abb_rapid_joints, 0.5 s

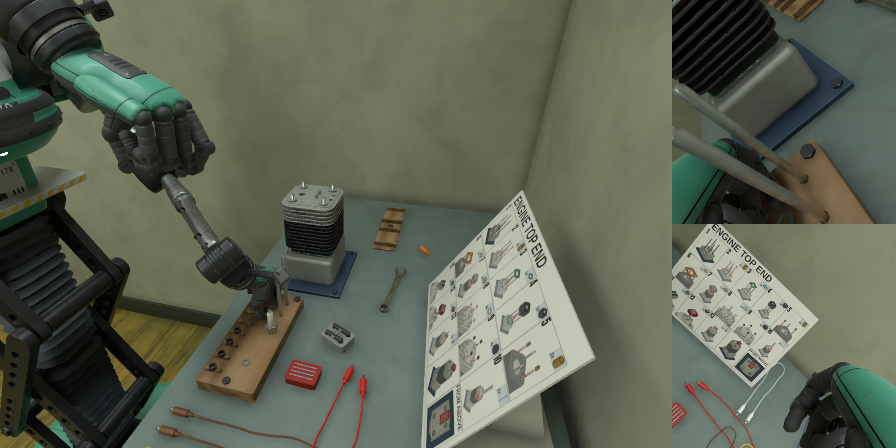R joints 65 36 -41 109 50 -100 38, 503 -130 418, -1 -1 -100, 98 17 -1, 10, tips 18 29 106, 18 65 108, 7 43 74, -10 40 66, -21 39 60. L joints 37 0 -50 56 -3 -104 126, 478 105 20, 1 0 -100, -5 -100 0, 9, tips 17 -30 106, 18 -64 108, 6 -44 74, -10 -40 66, -21 -39 60. Torso joints 388. Base. Camera 789 -455 582, -24 84 -49, 96 27 -1
T_ROB_R: MoveAbsJ [64.9,36.1,-41.1,109.3,50.2,-100.4,38.4], vmax, fine, tool0;
T_ROB_R: g_MoveTo 9.5;
T_ROB_R: Set_thumb [17.6,29.3,106.4];
T_ROB_R: Set_index [17.7,64.7,107.5];
T_ROB_R: Set_middle [6.6,43.0,74.0];
T_ROB_R: Set_ring [-10.0,40.1,66.1];
T_ROB_R: Set_little [-21.5,38.7,59.5];
T_ROB_L: MoveAbsJ [36.8,-0.3,-49.8,55.8,-3.2,-103.9,125.6], vmax, fine, tool0;
T_ROB_L: g_MoveTo 8.8;
T_ROB_L: Set_thumb [17.4,-30.0,106.1];
T_ROB_L: Set_index [17.6,-64.0,107.7];
T_ROB_L: Set_middle [6.3,-43.6,74.2];
T_ROB_L: Set_ring [-9.8,-40.2,66.1];
T_ROB_L: Set_little [-21.2,-39.0,59.6];
Set_torso [387.8];
Set_base [0.0,0.0,0.0];

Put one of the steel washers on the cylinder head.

T_ROB_R: MoveAbsJ [64.9,36.1,-41.1,109.2,50.2,-100.3,38.4], vmax, fine, tool0;
T_ROB_R: g_MoveTo 9.2;
T_ROB_R: Set_thumb [17.6,29.2,106.4];
T_ROB_R: Set_index [17.7,64.5,107.5];
T_ROB_R: Set_middle [6.5,43.1,74.1];
T_ROB_R: Set_ring [-10.1,40.2,66.1];
T_ROB_R: Set_little [-21.1,39.2,59.1];
T_ROB_L: MoveAbsJ [36.8,-0.4,-49.8,55.5,-3.1,-103.8,125.6], vmax, fine, tool0;
T_ROB_L: g_MoveTo 3.0;
T_ROB_L: Set_thumb [17.4,-31.1,106.3];
T_ROB_L: Set_index [18.1,-59.1,107.8];
T_ROB_L: Set_middle [6.3,-43.6,74.3];
T_ROB_L: Set_ring [-9.8,-40.6,66.0];
T_ROB_L: Set_little [-20.9,-39.1,59.7];
Set_base [-0.1,-0.1,0.0];
